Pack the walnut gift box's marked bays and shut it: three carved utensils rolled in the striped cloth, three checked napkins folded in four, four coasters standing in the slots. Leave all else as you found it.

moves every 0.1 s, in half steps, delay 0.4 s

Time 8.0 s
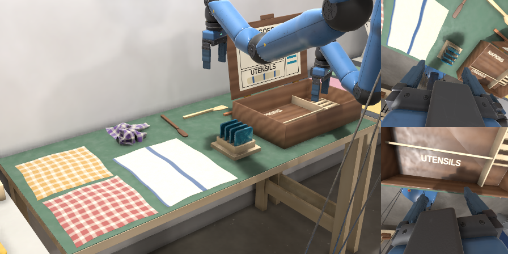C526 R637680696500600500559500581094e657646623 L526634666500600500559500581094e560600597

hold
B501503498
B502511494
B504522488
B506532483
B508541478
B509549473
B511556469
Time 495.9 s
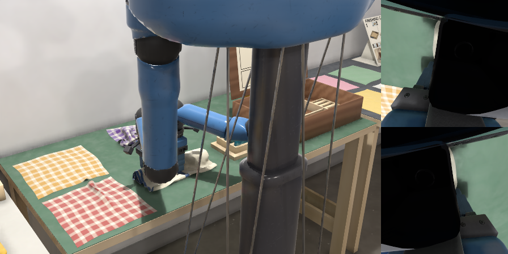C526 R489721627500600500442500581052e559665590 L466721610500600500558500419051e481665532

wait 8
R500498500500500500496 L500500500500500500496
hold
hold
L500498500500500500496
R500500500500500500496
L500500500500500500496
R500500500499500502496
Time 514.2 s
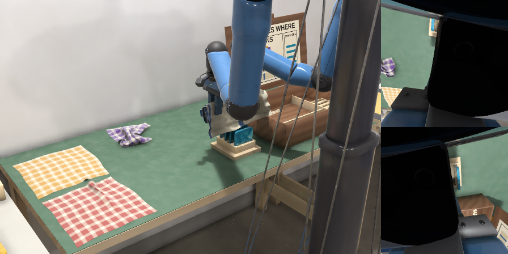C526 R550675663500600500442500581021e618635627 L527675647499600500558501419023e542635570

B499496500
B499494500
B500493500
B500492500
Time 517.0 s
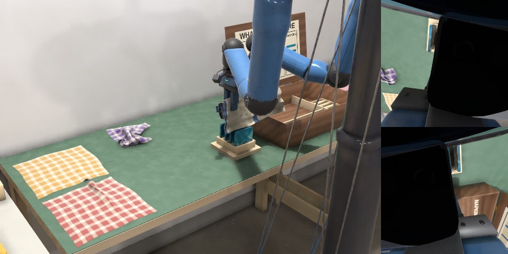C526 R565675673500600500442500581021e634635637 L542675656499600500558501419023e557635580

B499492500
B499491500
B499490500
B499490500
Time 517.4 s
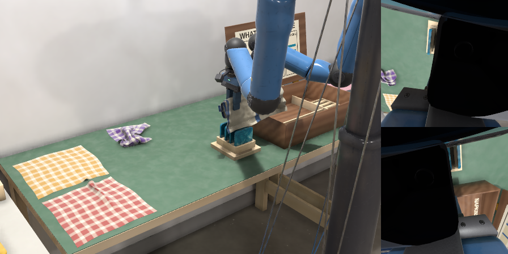C526 R567675674500600500442500581021e636635638 L545675658499600500558501419023e559635581

B500490500
B500490500
B499490500
B499490500
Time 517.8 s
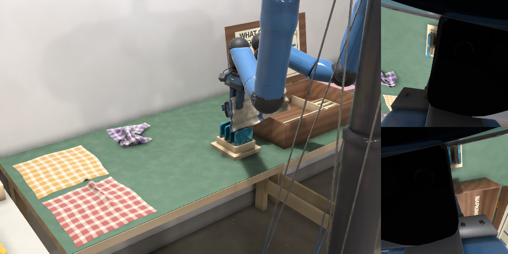C526 R571675676500600500442500581021e640635640 L548675659499600500558501419023e563635583

B499490500
B499491500
B499492500
B500493500
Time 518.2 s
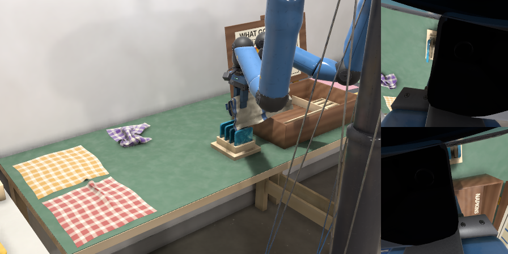C526 R575675678500600500442500581021e643635642 L552675662499600500558501419023e567635585

B500494500
B500495500
B499496500
B500497500
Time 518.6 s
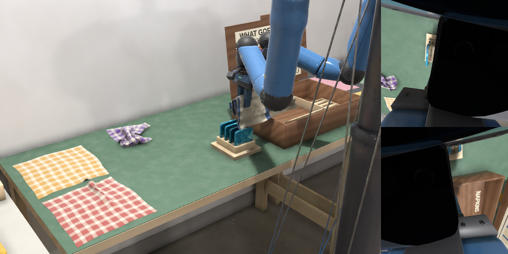C526 R578675680500600500442500581021e647635644 L555675664499600500558501419023e570635587

hold
hold
B499499500
B499497500
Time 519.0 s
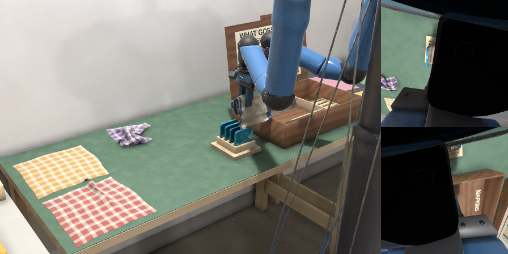C526 R580675681500600500442500581021e649635645 L557675665499600500558501419023e572635589

B500496500
B500495500
B499494500
B499493500
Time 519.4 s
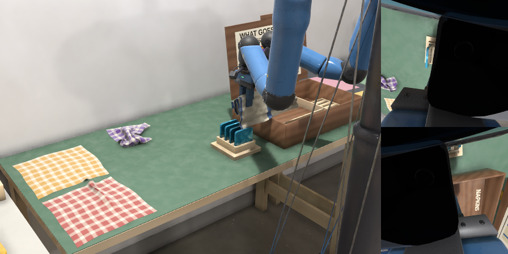C526 R580675682500600500442500581021e649635646 L557675665500600500558501419023e572635589

B500492500
B500491500
B499490500
B499490500
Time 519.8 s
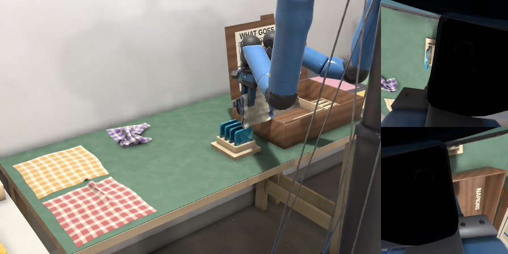C526 R583675683500600500442500581021e651635647 L560675666499600500558501419023e574635590

B499490500
B499490500
B499490500
B499490500
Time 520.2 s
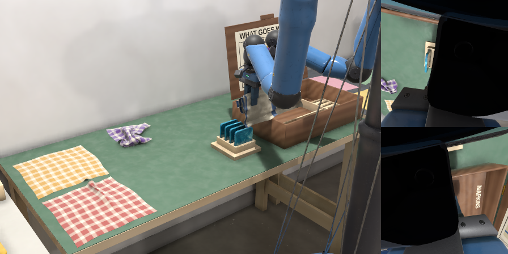C526 R586675685500600500442500581021e655635649 L563675668500600500558501419023e578635592

B499490500
B500491500
B500492500
B499493500
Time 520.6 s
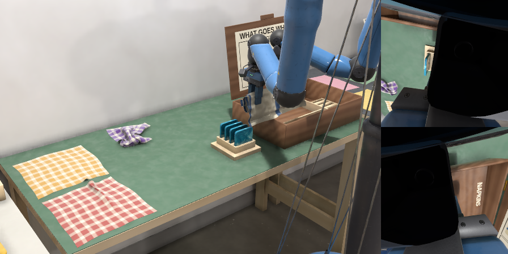C526 R590675687500600500442500581021e658635651 L567675671499600500558501419023e582635594

B499494500
B500495500
B500496500
B500497500
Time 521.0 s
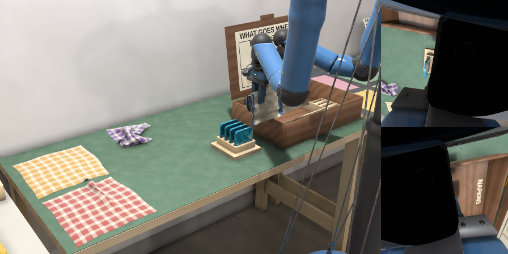C526 R593675689500600500442500581021e662635653 L570675673499600500558501419023e585635596

hold
hold
B500499500
B499497500
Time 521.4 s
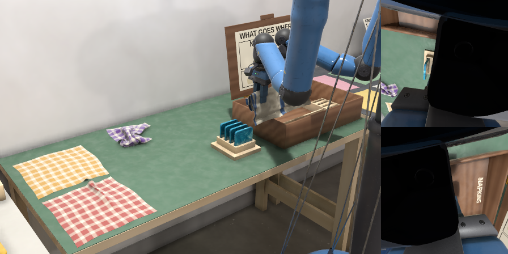C526 R595675690500600500442500581021e664635654 L572675674499600500558501419023e587635597

B499496500
B500495500
B500494500
B499492500
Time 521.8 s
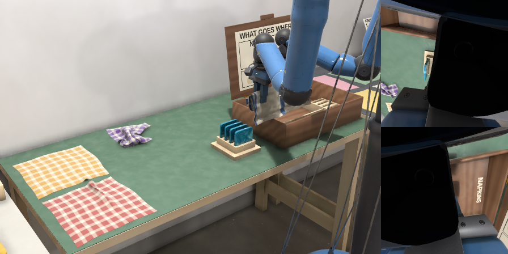C526 R595675691500600500442500581021e664635655 L572675674500600500558501419023e587635598

B499492500
B499491500
B499491500
B499490500
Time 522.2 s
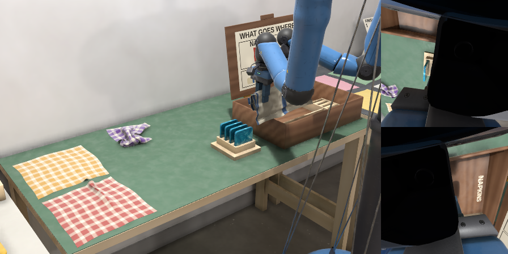C526 R598675692500600500442500581021e666635656 L575675675499600500558501419023e589635599

B500490500
B500490500
B499490500
B499490500
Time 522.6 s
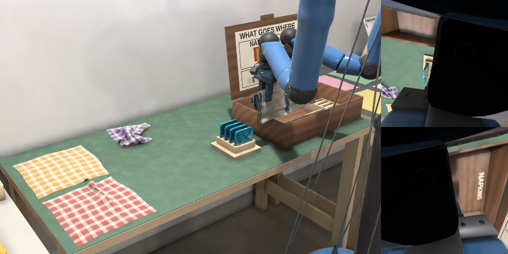C526 R601675694500600500442500581021e670635657 L578675677499600500558501419023e593635601

B499490500
B499491500
B499492500
B500493500
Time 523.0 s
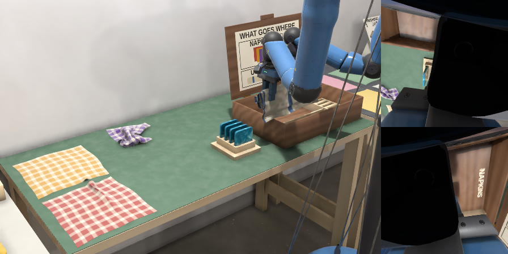C526 R605675696500600500442500581021e673635660 L582675680499600500558501419023e597635603

B500493500
B500494500
B499496500
B499498500
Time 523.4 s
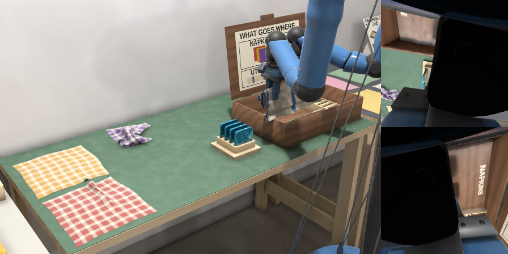C526 R608675698500600500442500581021e677635662 L585675682499600500558501419023e600635605

hold
B500499500
B500497500
B500494500
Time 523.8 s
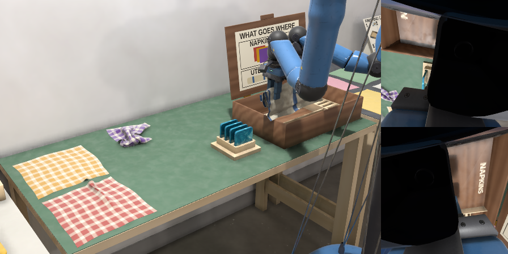C526 R610675700500600500442500581021e679635663 L587675683499600500558501419023e602635606

B500492500
B499490500
B499487500
B499486500
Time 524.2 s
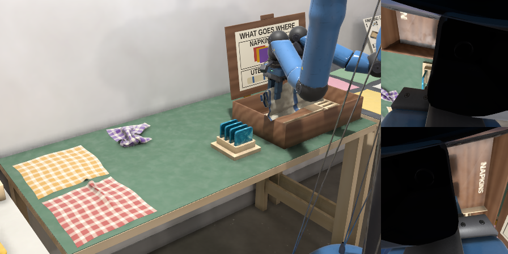C526 R611675699500600500442500581021e680635664 L588675683500600501558501419023e603635607

B499485500
B498485500
B499484500
B499485499
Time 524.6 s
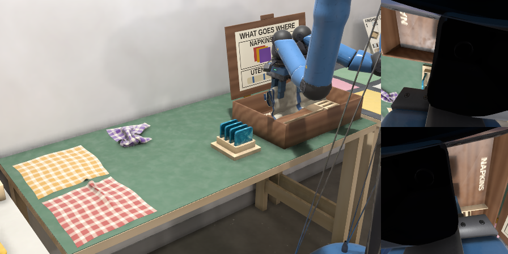C526 R615675702500600500442500581021e684635666 L592675686499600500558501419023e607635609

B499486500
B499488500
B499490500
B499493500
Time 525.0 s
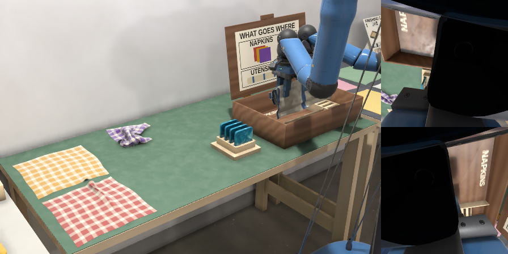C526 R621675706500600500442500581021e689635669 L598675689499600500558501419023e613635613

B500496500
hold
hold
hold
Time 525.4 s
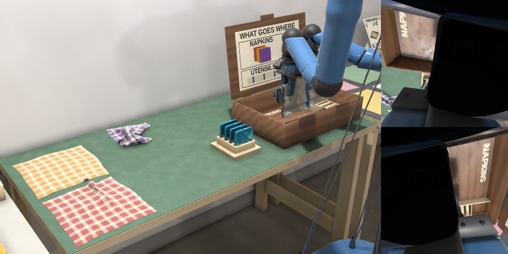C526 R626675709500600500442500581021e694635672 L603675692499600500558501419023e617635615

hold
hold
hold
hold
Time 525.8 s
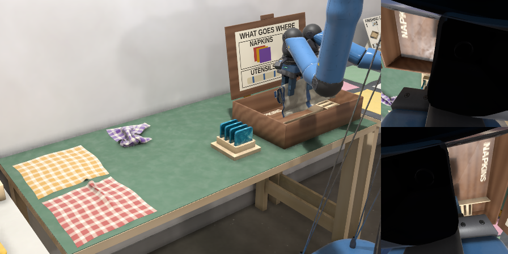C526 R626675709500600500442500581021e695635673 L603675692499600500558501419023e618635616

hold
hold
hold
hold
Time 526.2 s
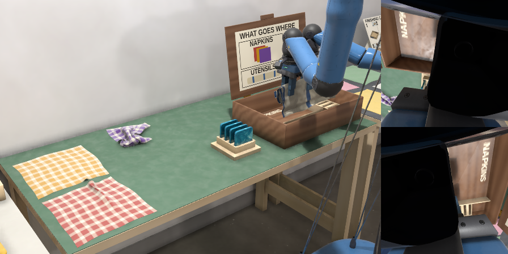C526 R626675709500600500442500581021e695635673 L603675692499600500558501419023e618635616

hold
hold
hold
hold
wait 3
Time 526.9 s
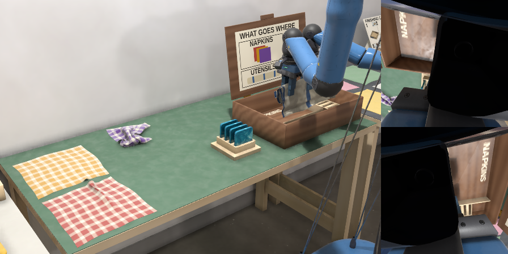C526 R626675709500600500442500581021e695635673 L603675692499600500558501419023e618635616

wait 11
R500502500 L500502500
R499506502 L499506502
R499512504 L499512504
R498516506498500499500 L498516506498500499500
R498520508 L498522508
R497524510 L495524509499500497500
R495524509498500499500 L495524509
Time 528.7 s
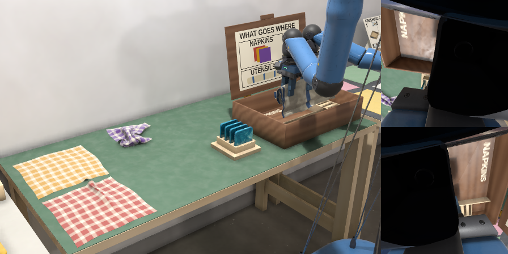C526 R626675709500600500442500581021e695635673 L603675692499600500558501419023e618635616

R498524508 L495524509
R498524508 L497524510498500499500
R498524508501500498500 L498524508
R498526508499500497500 L498524508499500497500
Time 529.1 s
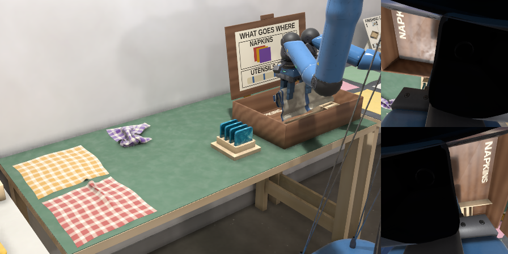C526 R625680711500600499442501581021e694635673 L602680694500600499558499419023e618635618

R498526508 L498526508
R498524506498500499500 L498526506
R499524504 L499526504498500499500
R499526502 L499526502
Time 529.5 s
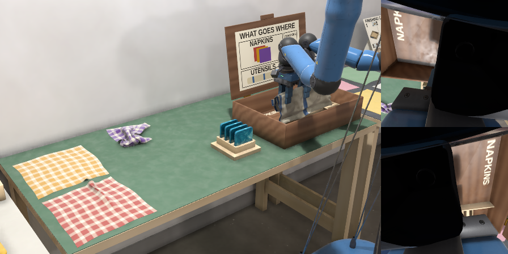C526 R625686713501600498442502582021e693634674 L602686696501600498558498418023e617635620

R500526500498500499500 L500526500
R500526500 L500526500499500497500
R500526500 L500526500
R501526498499500497500 L500526500
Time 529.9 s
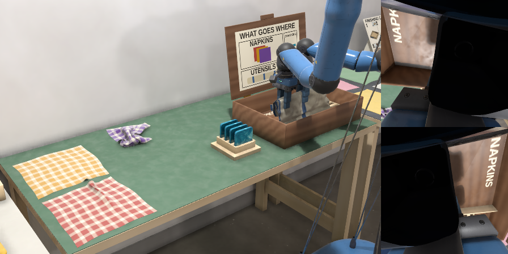C526 R624692714502600497442504582021e692634675 L601692697502600496558496418023e617634621

R501526498 L501526498498500499500
R503524497 L503524497
R506520494498500499500 L506520494
R510516486496500499500 L510516488499500497500
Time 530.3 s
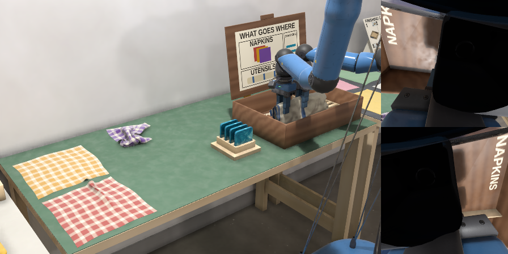C526 R624698714503600496442505582021e691634676 L601698698503600495558494418023e616634623

R512514483497500497500 L512514483495500496500
R512512481497500497500 L512512481495500496500
R515510479497500497500 L515510479497500497500
R515510478497500497500 L515512478497500497500
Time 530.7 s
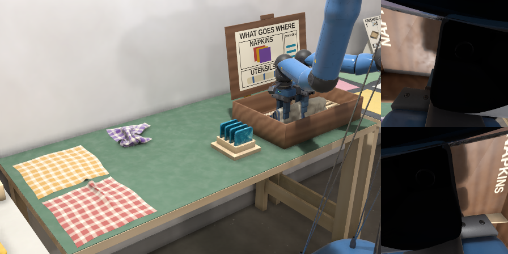C526 R625703713504600494442507581021e690634676 L602703697504600494557493418023e616634623

R515512479494498498500 L515512479497500497500
R514516481494500498500 L514514481495500496500
R514516483497500497500 L514516483495500496500
R510516486497500497500 L510518486497500497500
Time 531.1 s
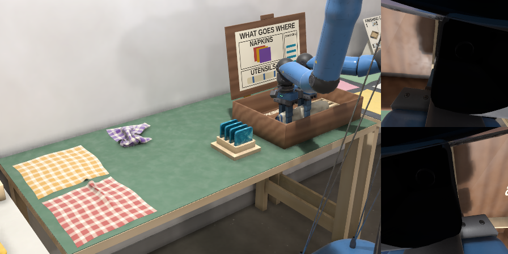C526 R627706709506599491443511581021e692634675 L604706693506599491557489419023e617634621

R507516490497500497500 L507516490497500497500
R504512493496500499500 L504512493
R502506494498500499500 L503506497498500499500
L503502499
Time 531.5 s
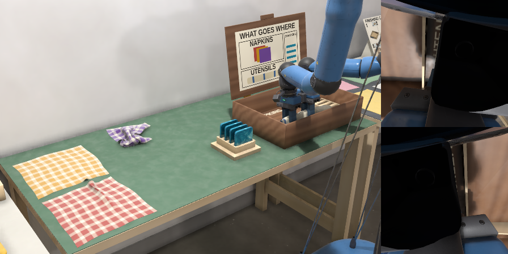C526 R631710705508599488443514581021e694635674 L607710689508599488557485419023e617635619

hold
R500498500
L500498500
hold
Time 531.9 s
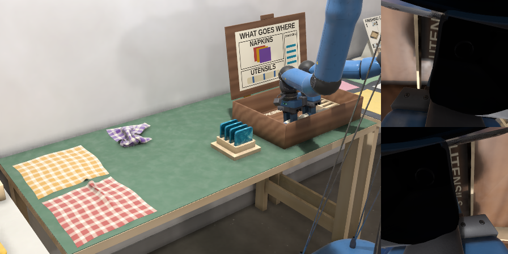C526 R632713703510599486443517581021e694635674 L609713687510599486557483419023e618635619

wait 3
R500502500 L500502500
R500504500 L500504500
R501508498 L502508501
R503512499 L503512499
R500512500 L501514498
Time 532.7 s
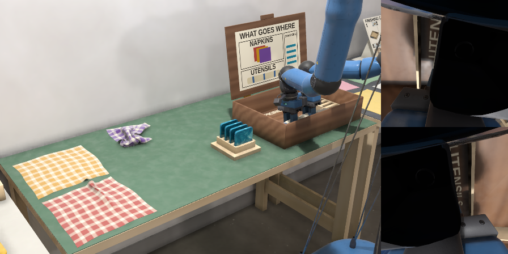C526 R632713703510599486443517580021e694635674 L609713687510598486557483419023e618635619

R500512500 L500512500
R501510498 L500510500
R500506500
L500502500
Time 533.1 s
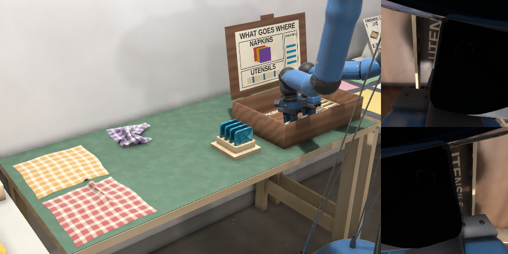C526 R632715703510599486443517580021e693634674 L609715687510598486557483419023e617635620

hold
hold
hold
hold
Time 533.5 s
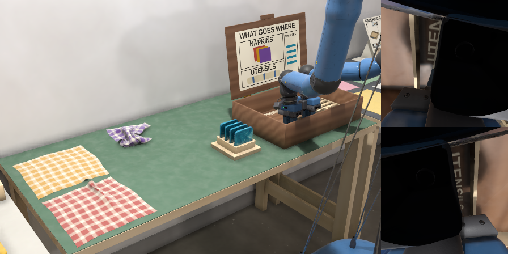C526 R632717703510599486443517581021e693634674 L609717687510598486557483419023e617635620

hold
R503500499 L503500499
hold
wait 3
R500500500500500500531 L500498500500500500529
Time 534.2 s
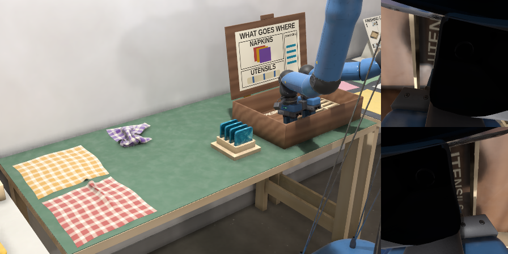C526 R632717703510599486443517580021e693634674 L609717687510598486557483420023e617635620

hold
R500498500
hold
hold
hold
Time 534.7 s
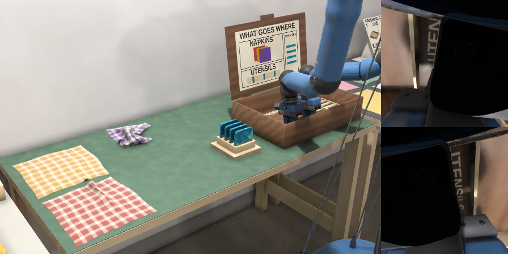C526 R632717703510599486443517580021e693634674 L609717686510599486557483420023e617635620

hold
hold
hold
hold
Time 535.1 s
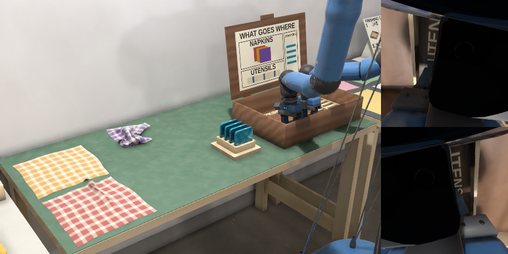C526 R632717703510599486443517580048e693634674 L609717686510598486557483420052e617635620

L500498500
R500498500
R500496500 L500498500
L500496500
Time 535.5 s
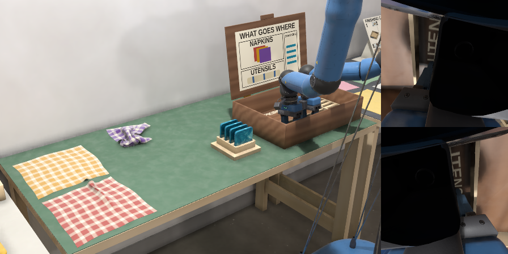C526 R632717703510599486443517580052e693634674 L609717686510599486557483420052e617635620

R500496500 L500494500
R499492502 L500492500
R499484502 L499486502
R499476504 L499476504
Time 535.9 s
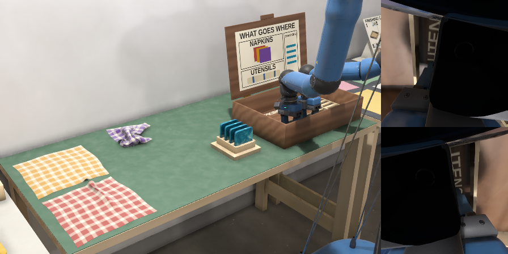C526 R632716703510599486443517580052e693634674 L609717687510599486557483420052e617635620

R497468503 L496468505
R496462505 L496462505
R496460505 L496460505
R496460505 L496460505
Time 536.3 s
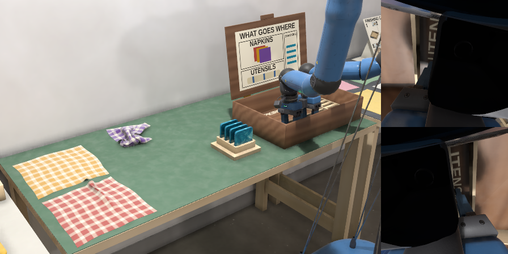C526 R632714703510599486443517580052e693634674 L609715687510599486557483419052e617635620

R494460506 L494460505
R494458506502500501500 L494460506502500501500
R494458506505500504500 L495460509505500504500
R496460507507500504500 L496460507507500504500
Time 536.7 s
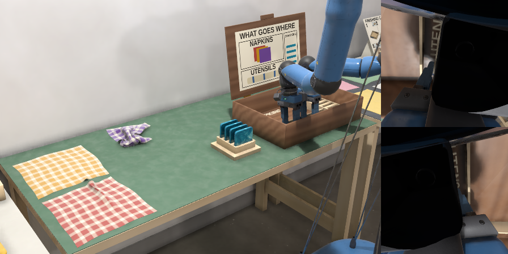C526 R631707704510599486443517581052e694635674 L608707688510599486557483419052e618635619

R495460509507500504500 L496460507507500504500
R493460508507500504500 L494460506506500506500
R494462506507500504500 L493462508506500506500
R496468507505500504500 L494466506505500504500
